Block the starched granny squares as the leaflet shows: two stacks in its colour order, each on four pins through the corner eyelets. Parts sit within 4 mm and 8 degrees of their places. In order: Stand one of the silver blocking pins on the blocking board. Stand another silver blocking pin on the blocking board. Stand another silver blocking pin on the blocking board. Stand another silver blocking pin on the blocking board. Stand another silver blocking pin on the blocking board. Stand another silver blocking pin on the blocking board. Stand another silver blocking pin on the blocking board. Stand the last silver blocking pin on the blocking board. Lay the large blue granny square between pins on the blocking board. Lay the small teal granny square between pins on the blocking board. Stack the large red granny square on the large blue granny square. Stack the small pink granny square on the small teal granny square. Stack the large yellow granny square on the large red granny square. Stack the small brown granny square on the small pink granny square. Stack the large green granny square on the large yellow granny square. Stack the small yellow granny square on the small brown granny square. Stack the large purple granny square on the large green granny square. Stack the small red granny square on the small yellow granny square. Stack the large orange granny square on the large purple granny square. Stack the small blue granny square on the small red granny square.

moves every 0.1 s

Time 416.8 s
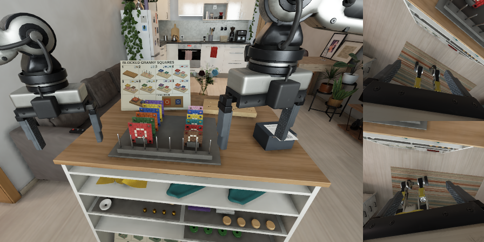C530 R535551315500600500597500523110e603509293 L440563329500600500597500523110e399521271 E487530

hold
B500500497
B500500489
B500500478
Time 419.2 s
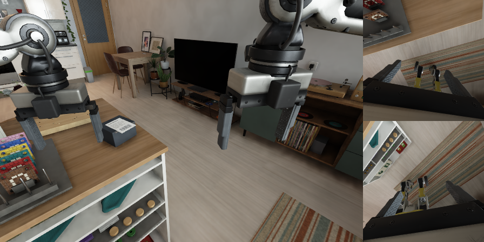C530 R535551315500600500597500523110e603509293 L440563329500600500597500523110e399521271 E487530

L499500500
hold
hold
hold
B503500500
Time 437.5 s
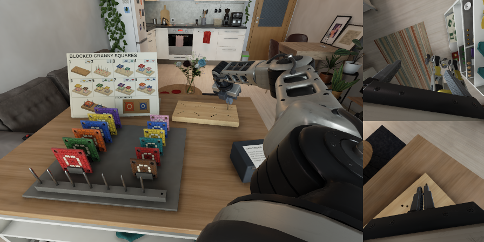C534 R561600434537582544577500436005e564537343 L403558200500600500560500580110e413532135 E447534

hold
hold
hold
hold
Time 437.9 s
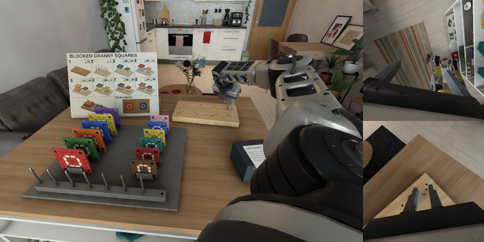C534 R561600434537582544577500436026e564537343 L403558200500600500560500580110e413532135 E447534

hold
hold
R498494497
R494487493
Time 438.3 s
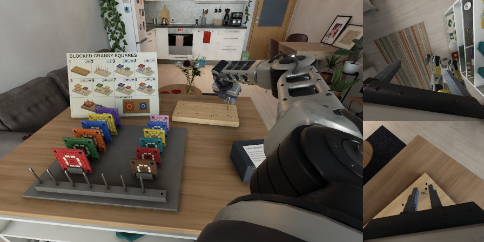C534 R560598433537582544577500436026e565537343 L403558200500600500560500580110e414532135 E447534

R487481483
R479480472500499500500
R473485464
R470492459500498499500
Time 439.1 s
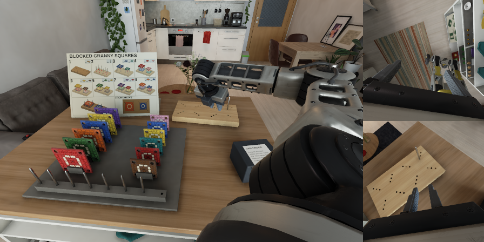C534 R538590403534581547581500441026e578541335 L403558200500600500560500580110e413532135 E447534

R468500456499497500500
R468500456499497500500
R468500456499497500500
R468500456499497500500
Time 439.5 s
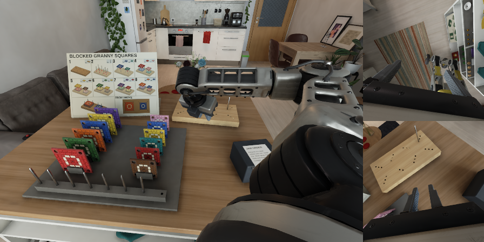C534 R524589384532581549583501445026e576540337 L403558200500600500560500580110e413532135 E447534

R468501455499497500500
R467501455499497500500
R467500456499497500500e470486516 Le501500500
R468500456499497500500e464483516
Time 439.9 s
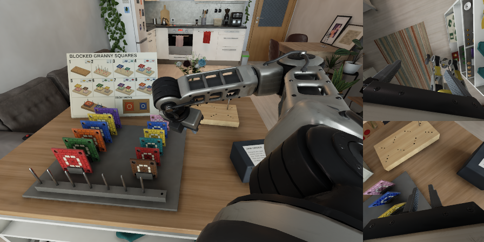C534 R509589363529581550586501449026e566536342 L403559200500600500560500580110e413532135 E447534

R468499456499497500500e458484515
R468500455499496499500e452486514
R468500456499496499500e448486511
R468500456499497500500e443485506
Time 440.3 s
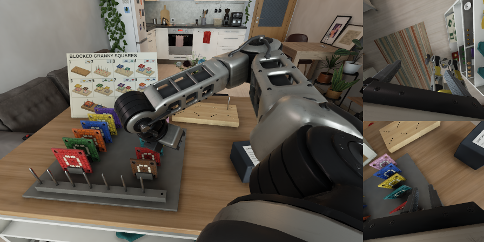C534 R495588344527581552589500454026e545529348 L403559200500600500560500580110e413532135 E447534

R468500456499497500500e439480500
R468499456499497500500e436474492
R469499458e438471485
R472499461499499500500e445477481
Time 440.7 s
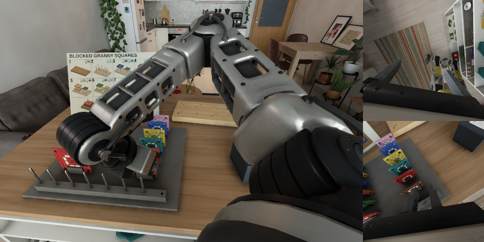C534 R481588325525581552590500457026e518518345 L403558200500600500560500580110e413532135 E447534

R480500471e461489485
R487500482
R494500492
hold
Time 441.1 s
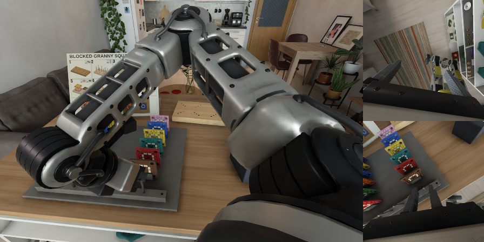C534 R476588318525582552591500458026e506516341 L403559200500600500560500580110e414532135 E447534

hold
hold
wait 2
R501507503
R502514505
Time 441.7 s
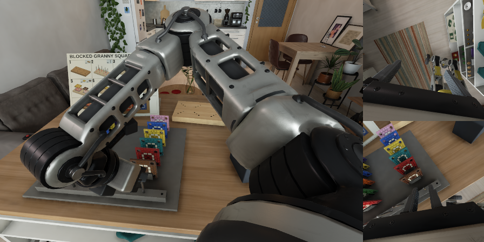C534 R477590319525582552591499458026e506517341 L403559200500600500560500580110e414532135 E447534

R503521507
R503525508501500501500
R503523507
R502516504
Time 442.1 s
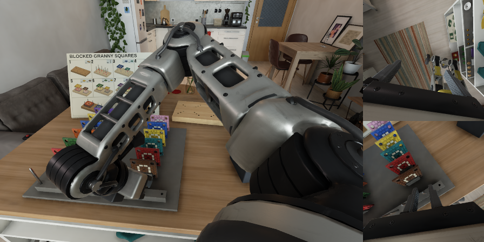C534 R478600322524582553591500458026e506522343 L403559200500600500560500580110e414532135 E447534

R501508502
hold
hold
R500500500500500500474
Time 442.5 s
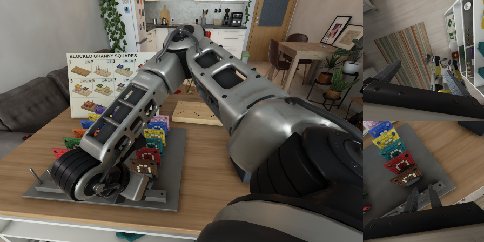C534 R478601322524582552591501458026e506523343 L403559200500600500560500580110e414532135 E447534

hold
hold
hold
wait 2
R500492500
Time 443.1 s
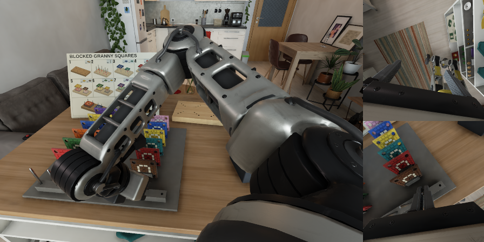C534 R478601322524582552591500458005e506523343 L403559200500600500560500580110e414532135 E447534

R500483500
R500472500
R500462501
R504459507e523478501
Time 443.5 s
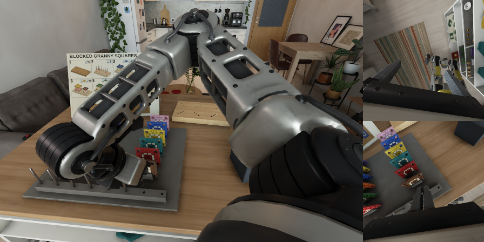C534 R478587323524582552591501458005e510517343 L403559200500600500560500580110e414532135 E447534

R510462516e531474499
R518472528500499499500e543479501
R524483539e554495506
R526492545500499500500e557511507
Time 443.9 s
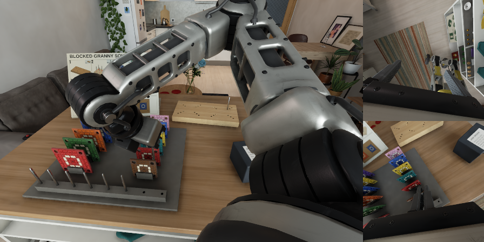C534 R485577334524582552591500459005e529510344 L403559200500600500560500580110e414532135 E447534

R527497546e557522506
R527499545501499500500
R528500546
R528500547501499499500
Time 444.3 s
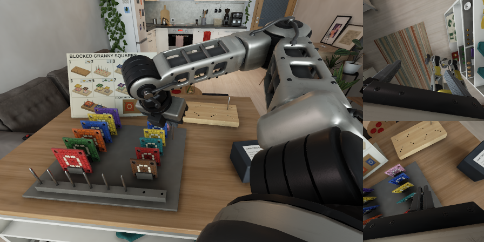C534 R499576356523582552592500460005e553521345 L403559200500600500560500580110e414532135 E447534

R527500547501498499500
R527500546
R528500546501499500500
R528500547
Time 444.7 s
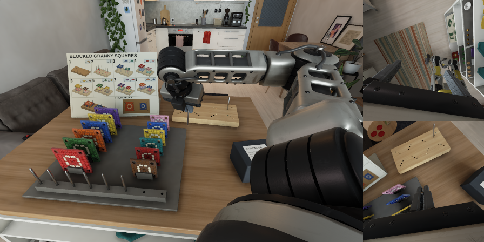C534 R511576376521582553592500462005e569533341 L403559200500600500560500580110e414532135 E447534

R528500547501499500500
R527500547
R527499547501499499500
R527499547
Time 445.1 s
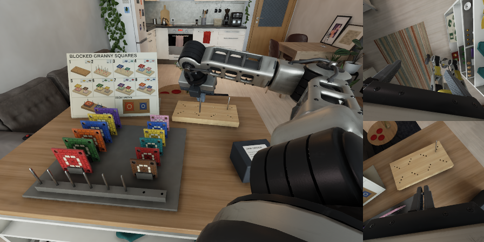C534 R523576396521582553593500463005e576539337 L403559200500600500560500580110e414532135 E447534

R528499547501499500500
R528500547501498500500
R527500547
R527501547
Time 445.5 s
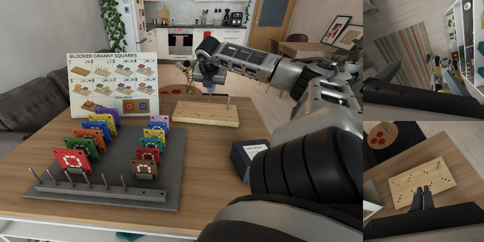C534 R533576414520582553594500465005e576539337 L403559200500600500560500580110e413532135 E447534

R526502546501499500500
R525509543
R522517538501499499500
R515527526
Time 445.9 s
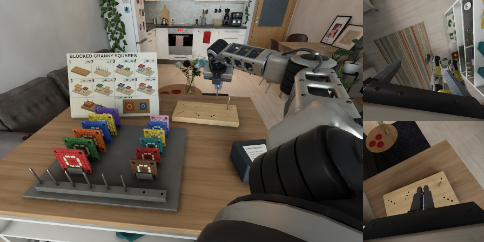C534 R545582434520582554594500466005e570536340 L403559200500600500560500580110e414532135 E447534

R507534515
R502530507
R500520502
R499509500
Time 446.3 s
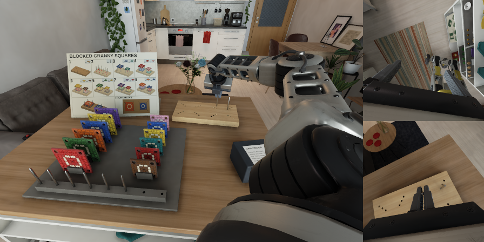C534 R546593436520582554594499466005e566536342 L403559200500600500560500580110e414532135 E447534

hold
hold
R500500500
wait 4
R500501500
R500503500
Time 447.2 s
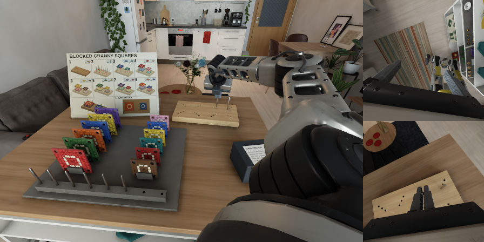C534 R546594436520582554594500466005e566536342 L403559200500600500560500580110e413532135 E447534

R500504500
R500505500
R500505500
R501505500
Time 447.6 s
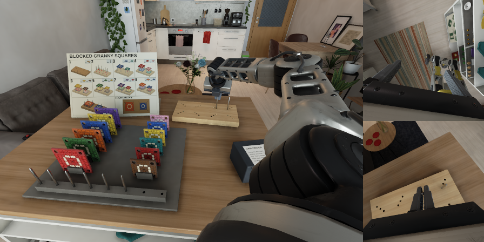C534 R546596436520582554594500466005e566536342 L403559200500600500560500580110e413532135 E447534

R501505500
R500506500
R500506500
R500505500
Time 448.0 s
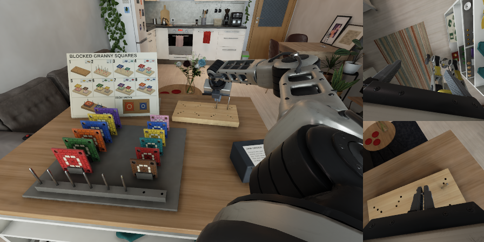C534 R546598436520582554594499466005e565537343 L403559200500600500560500580110e414532135 E447534

R500505500e501504500
R500506500
R500504500
hold
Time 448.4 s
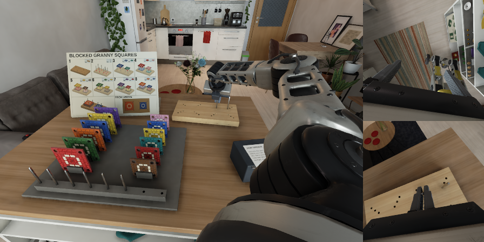C534 R547600436520582554594500466005e565537343 L403558200500600500560500580110e413532135 E447534

hold
R500500500500500500521
hold
hold
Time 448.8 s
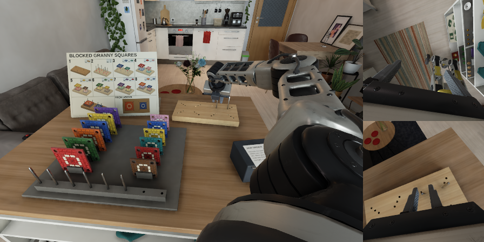C534 R546600436520582554594500466026e565537343 L403558200500600500560500580110e413532135 E447534

hold
hold
hold
R499494497
R496487492
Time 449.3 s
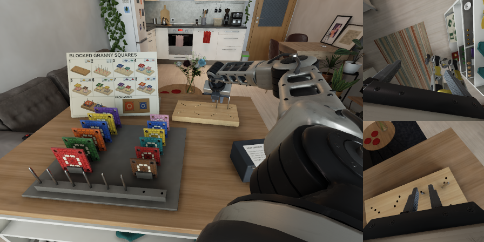C534 R546599436520582554594500466026e566537342 L403558200500600500560500580110e413532135 E447534

R490481481
R483479471500499500500
R476485463
R471493458499498500500
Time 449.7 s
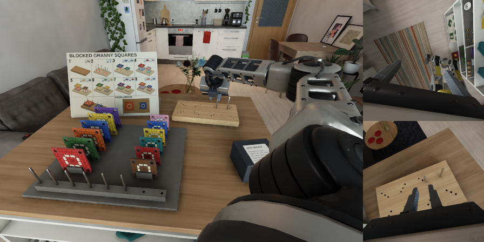C534 R541591426519582555594500467026e574539338 L403558200500600500560500580110e413532135 E447534

R469497456499497500500
R469499456500497500500
R469500456500497500500
R469500456499497500500
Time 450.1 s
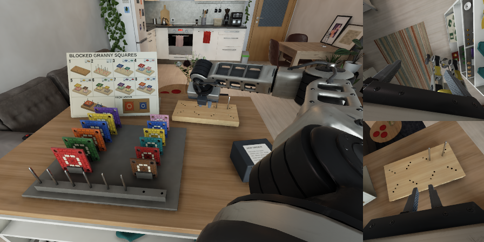C534 R526590405517581556596500472026e577540336 L403558200500600500560500580110e413532135 E447534

R468500456499497500500
R467500455499496500500
R468500455499496500500
R468500456499497500500
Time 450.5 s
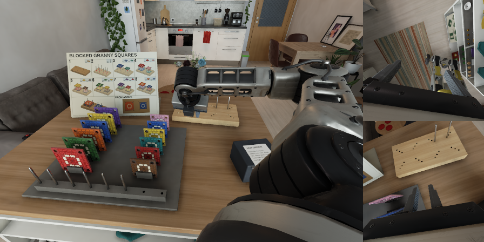C534 R512589386513581557597500477026e574539338 L403558200500600500560500580110e413532135 E447534

R468501456499497500500
R468500455499497500500e474488513
R469500455499497500500e469486515
R469499456499497500500e465486515
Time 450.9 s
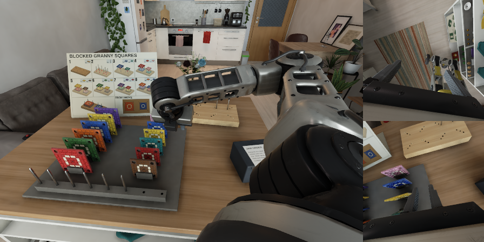C534 R498589366511582557598500481026e563535344 L403559200500600500560500580110e413532135 E447534

R469500457499496500500e458487513
R468499457500496500500
R469499456500497500500
R469499456499497500500
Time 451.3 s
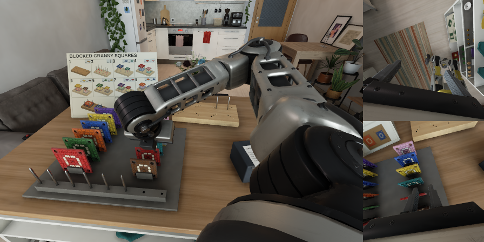C534 R484589347508582557599500487026e542530349 L403558200500600500560500580110e413532135 E447534

R468499457499497500500
R469499457499497500500e441485494
R470499458499497501500e441475485
R473499462e447476481
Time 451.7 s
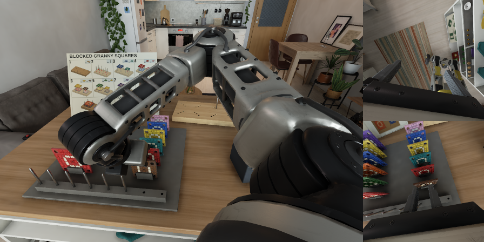C534 R471588328505582557600500491026e516523346 L403559200500600500560500580110e413532135 E447534

R481499472500500500500
R488500483
R494500492
hold
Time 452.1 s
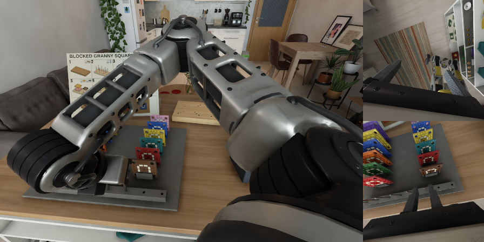C534 R465588319505582557600500491026e504520341 L403559200500600500560500580110e413532135 E447534

hold
hold
hold
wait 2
R500507503
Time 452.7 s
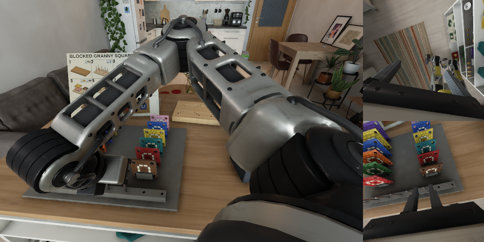C534 R464588319505582557600500491026e505520341 L403559200500600500560500580110e414532135 E447534

R500514506
R500521508
R501524509
R501521507500499500500
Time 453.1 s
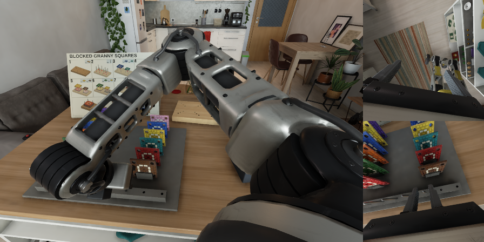C534 R465597322505582557600500491026e505525343 L403559200500600500560500580110e414532135 E447534

R501516505
R500508502
hold
hold
R500500500500500500474
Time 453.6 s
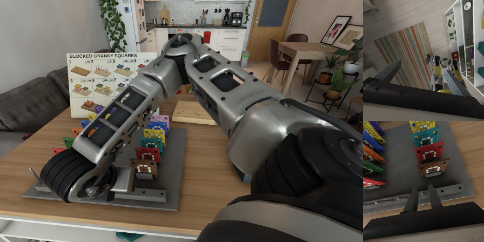C534 R465601324505582557600500492026e505527343 L403559200500600500560500580110e414532135 E447534

hold
hold
hold
hold
hold
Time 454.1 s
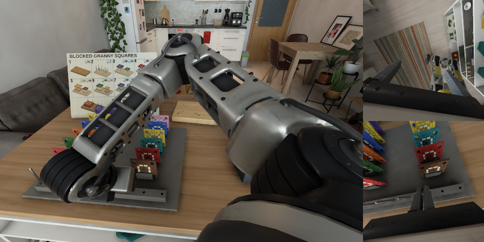C534 R465601324504582557600500492005e505527343 L403559200500600500560500580110e414532135 E447534

R500493500
R500484500
R500472500
R501462501
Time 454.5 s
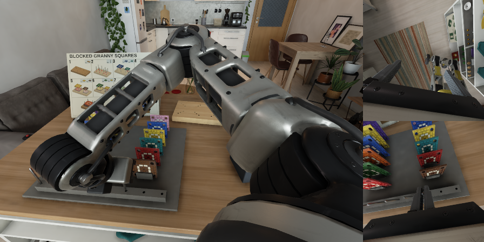C534 R465592324504582557600500492005e507523343 L403559200500600500560500580110e414532135 E447534

R504459508
R508462517e528481503
R515473530500501500500e540488506
R520483541
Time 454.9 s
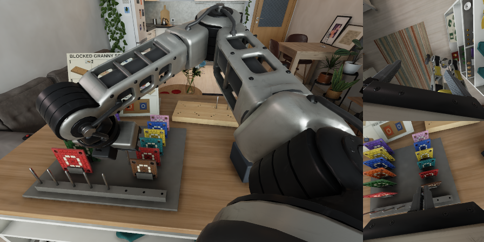C534 R468578331505582557600500491005e520516345 L403559200500600500560500580110e414532135 E447534

R523492546501501499500
R524497547501502499500
R524499548
R523499548
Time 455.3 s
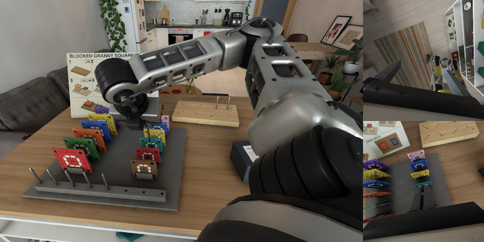C534 R479576352506582557599500490005e542521347 L403558200500600500560500580110e414532135 E447534

R524500547501501500500
R524500547
R523500548500501500500
R523500548500501500500
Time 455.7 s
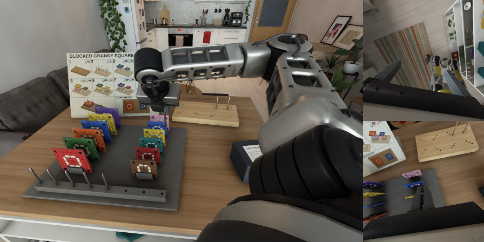C534 R490576375507582556599500488005e557528345 L403558200500600500560500580110e413532135 E447534

R523500547501501500500
R524500547501501500500e516506494
R524499547
R523499547500501500500
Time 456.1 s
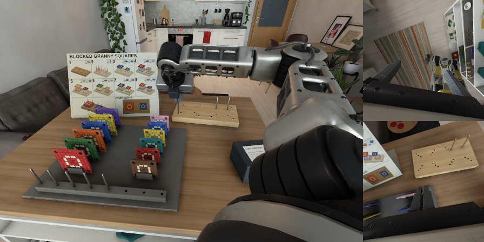C534 R501576396508582556599499487005e565532343 L403559200500600500560500580110e414532135 E447534

R523500548
R523500548501501500500
R523500547
R522499547501501501500
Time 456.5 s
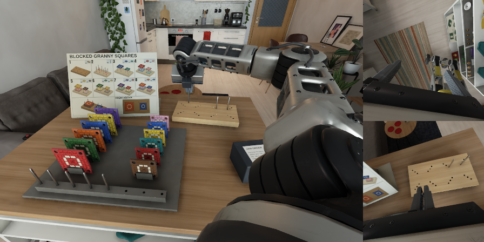C534 R512576417509582556599499485005e565533343 L403559200500600500560500580110e414532135 E447534

R521500547
R521503546500501500500e481493507
R520510543e477492507
R517516539501501500500e474498508
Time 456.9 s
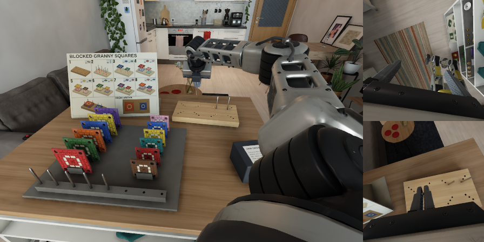C534 R522579437510582556599499483005e557530345 L403559200500600500560500580110e414532135 E447534

R511526528
R505534515
R501530506
R498520501
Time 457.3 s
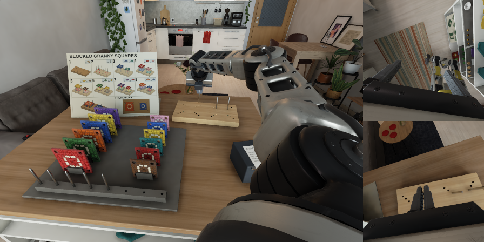C534 R524592443510582557599499483005e550534348 L403559200500600500560500580110e414532135 E447534

R498510499
hold
hold
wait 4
R499501500
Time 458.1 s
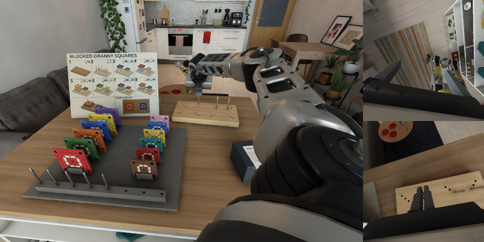C534 R524594443510582556599500483005e550535348 L403559200500600500560500580110e414532135 E447534

R499503500
R499504500
R500505500
R500505500
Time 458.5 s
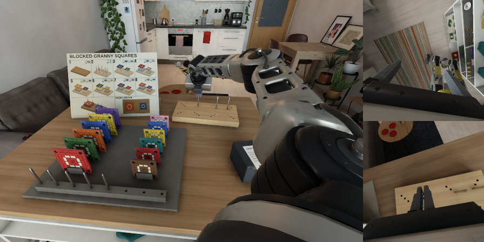C534 R524595443510582557599500483005e549535348 L403559200500600500560500580110e414532135 E447534

R500505500
R500505500
R500505500
R499505500
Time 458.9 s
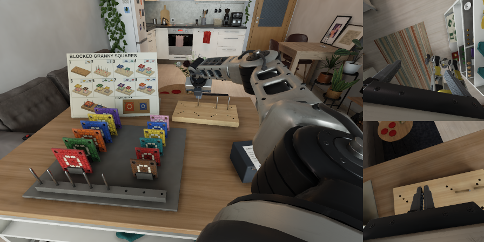C534 R524598443510582557599500483005e548536348 L403559200500600500560500580110e414532135 E447534

R499505500
R500505500
R500505500
R500504500
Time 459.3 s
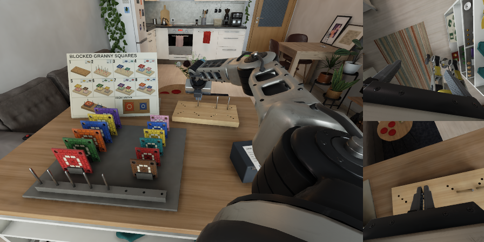C534 R524600443510582556599499483005e548537348 L403559200500600500560500580110e414532135 E447534

hold
R500501500
hold
hold
R500500500500500500521
